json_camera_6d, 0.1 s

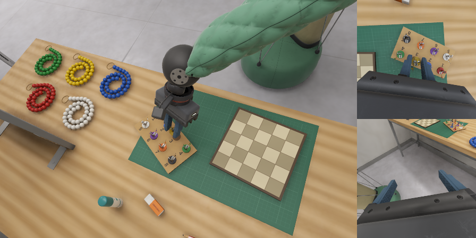R -38 -628 813, 50 86 8, -85 50 -15, 110. L -18 31 596, -13 69 72, -73 -56 40, 24. Camera 607, -19 -41 -89
{"right": {"position": [-0.038, -0.628, 0.813], "rotation": [0.166, -0.006, -0.986, -0.851, 0.504, -0.146], "gripper": 0.110}, "left": {"position": [-0.018, 0.031, 0.596], "rotation": [-0.676, 0.467, -0.570, -0.725, -0.557, 0.405], "gripper": 0.024}}

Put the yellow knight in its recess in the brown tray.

{"right": {"position": [-0.038, -0.628, 0.813], "rotation": [0.165, -0.006, -0.986, -0.851, 0.504, -0.146], "gripper": 0.110}, "left": {"position": [-0.014, 0.038, 0.612], "rotation": [-0.685, 0.521, -0.510, -0.725, -0.556, 0.406], "gripper": 0.022}}
